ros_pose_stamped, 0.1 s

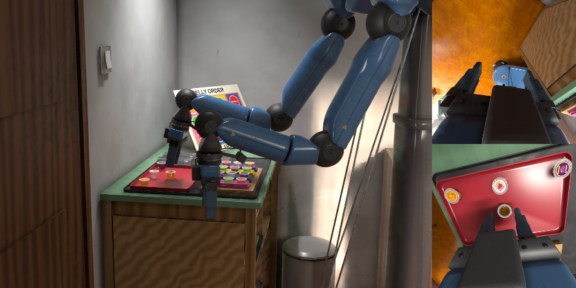R 631 -269 71, 23 -6 -97, -27 -96 0, 45. L 546 224 57, 0 0 -100, 0 -100 0, 94. Base. Camera 680 1712 524, -10 -98 -19, -99 10 1
right_pose: {position: {x: 0.6312, y: -0.2695, z: 0.0710}, orientation: {x: 0.983, y: -0.138, z: 0.117, w: 0.015}}
right_gripper: {position: 0.0451}
left_pose: {position: {x: 0.5460, y: 0.2241, z: 0.0573}, orientation: {x: -1.000, y: 0.000, z: 0.000, w: 0.000}}
left_gripper: {position: 0.0940}
base: {forward: 0.0000, left: 0.0000, turn_left: 0.000}

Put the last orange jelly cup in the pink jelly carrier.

right_pose: {position: {x: 0.6333, y: -0.2707, z: 0.0636}, orientation: {x: 0.983, y: -0.138, z: 0.120, w: 0.016}}
left_pose: {position: {x: 0.5456, y: 0.2244, z: 0.0575}, orientation: {x: -1.000, y: 0.000, z: 0.000, w: 0.000}}
base: {forward: 0.0000, left: 0.0002, turn_left: 0.000}
